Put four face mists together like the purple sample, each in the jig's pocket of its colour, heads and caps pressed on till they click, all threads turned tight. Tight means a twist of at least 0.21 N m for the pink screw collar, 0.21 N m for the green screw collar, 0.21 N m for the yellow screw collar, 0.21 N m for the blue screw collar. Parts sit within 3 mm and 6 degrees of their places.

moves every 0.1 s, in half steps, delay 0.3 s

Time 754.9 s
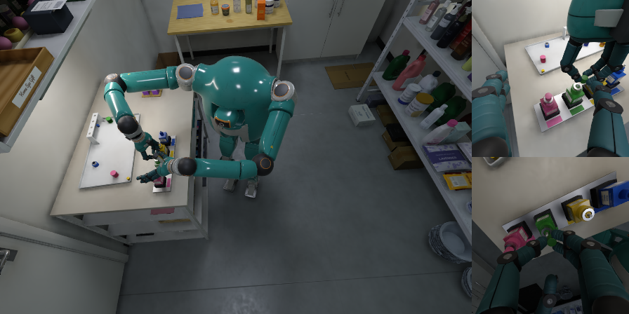C559 R390719390504600507529492595006t500487646i512509647m488510647e353667451 L396711367417547529537507593126t500575646i512426647m488426647e516699359

hold
R495506494503500500500
R490510490504500501500
R494510491504500501500
R501508496
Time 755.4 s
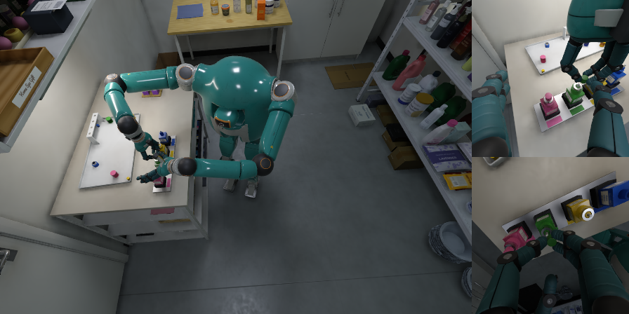C559 R389720389504600508529491595006t500487646i512509647m488510647e353668451 L396711367417547529537507593126t500575646i512426647m488426647e516699359

R503506500
R503506500
R503506500
R502506501
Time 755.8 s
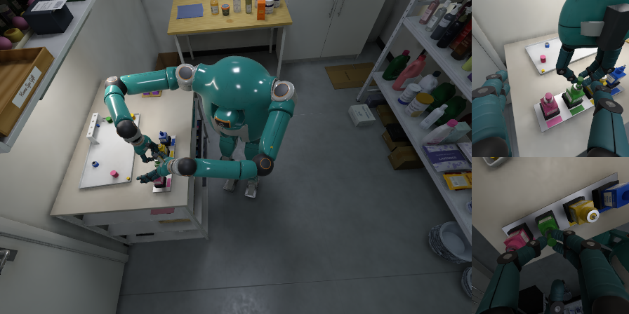C559 R389721388504599509529490595006t500487646i512509647m488510647e353669449 L396711367417547529537507593126t500575646i512426647m488426647e516699359

hold
R500502500
hold
hold
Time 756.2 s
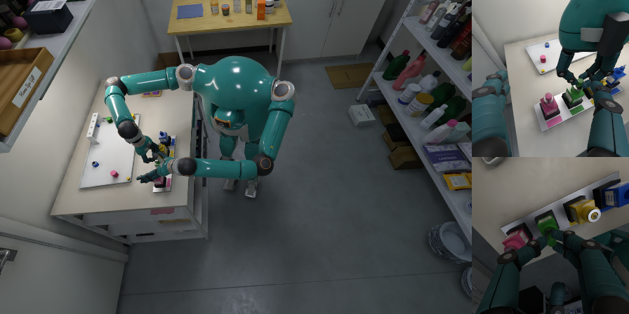C559 R389722388504599509530490595005t500487646i512509647m488510647e353669449 L396711367417547529537507593126t500575646i512426647m488426647e516699359

L489512502
L478522507
L470528511
L466528510
L466522510
L471514509
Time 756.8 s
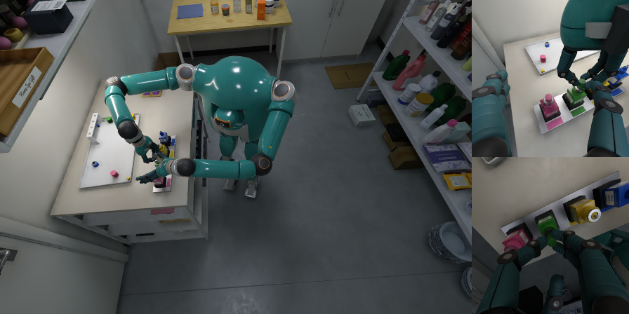C559 R389722388504599509530490595005t500487646i512509647m488510647e353669449 L392715368417547529537507593126t500575646i512426647m488426647e513700361

L484508506
hold
hold
hold
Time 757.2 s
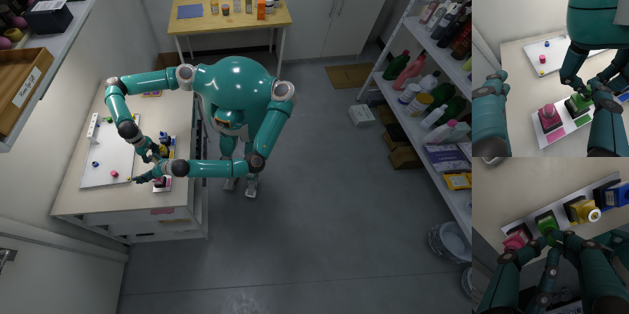C559 R389722388504599509530490595005t500487646i512509647m488510647e353669449 L386719370417547529537507593126t500575646i512426647m488426647e507701364

L497502500
L493506500
L494508501
L497508500
